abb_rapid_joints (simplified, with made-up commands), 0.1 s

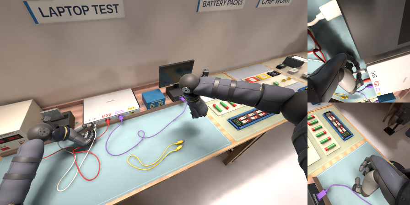R joints 88 31 -97 93 -108 101 20, 579 -191 934, 53 6 -84, -54 -75 -39, 11, tips 18 28 106, 17 65 108, 7 43 75, -10 40 66, -21 40 59. L joints -3 36 13 107 70 -80 139, 497 311 865, 68 -71 -18, 19 -7 98, 0, tips 17 -36 106, 21 -55 109, 6 -45 63, -10 -42 56, -22 -41 51. Torso joints 687. Base. Camera 132 3 1403, 72 2 -69, 3 -100 0
T_ROB_R: MoveAbsJ [88.1,31.2,-96.6,93.4,-108.3,100.6,19.6], v10, fine, tool0;
T_ROB_R: g_MoveTo 10.8;
T_ROB_R: Set_thumb [17.6,28.5,106.0];
T_ROB_R: Set_index [17.4,65.4,107.7];
T_ROB_R: Set_middle [6.6,43.3,74.5];
T_ROB_R: Set_ring [-9.9,40.2,66.1];
T_ROB_R: Set_little [-21.1,39.6,59.3];
T_ROB_L: MoveAbsJ [-3.3,35.8,12.8,107.5,70.2,-79.6,138.9], v10, fine, tool0;
T_ROB_L: g_MoveTo 0.0;
T_ROB_L: Set_thumb [17.3,-35.6,106.1];
T_ROB_L: Set_index [20.9,-54.6,108.5];
T_ROB_L: Set_middle [6.4,-44.6,62.6];
T_ROB_L: Set_ring [-10.1,-42.2,56.1];
T_ROB_L: Set_little [-21.8,-41.4,50.6];
Set_torso [687.2];
Set_base [0.0,0.0,0.0];

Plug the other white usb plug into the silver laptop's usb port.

T_ROB_R: MoveAbsJ [88.1,31.1,-96.7,93.3,-108.2,100.6,19.6], v10, fine, tool0;
T_ROB_R: Set_thumb [17.3,28.1,106.2];
T_ROB_R: Set_index [17.1,65.4,107.5];
T_ROB_R: Set_middle [6.6,43.5,74.8];
T_ROB_R: Set_little [-20.8,39.6,59.4];
T_ROB_L: MoveAbsJ [-2.7,35.9,12.6,106.6,70.3,-79.7,138.6], v40, fine, tool0;
T_ROB_L: Set_thumb [18.5,-44.7,101.5];
T_ROB_L: Set_index [20.8,-44.5,102.3];
T_ROB_L: Set_middle [6.4,-44.6,62.5];
T_ROB_L: Set_ring [-10.6,-41.7,56.7];
T_ROB_L: Set_little [-21.1,-40.6,51.2];
